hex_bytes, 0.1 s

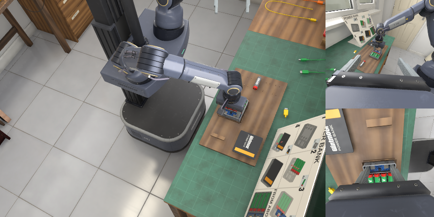R 106 1236 673, 0 100 0, -89 0 46, 59. L 134 968 988, -10 42 -90, -99 -4 10, 110. Base. Camera 1270, -13 86 50, 99 15 0

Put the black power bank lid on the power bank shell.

8157EA7AA8197F87C8767800800800800800800000800800800
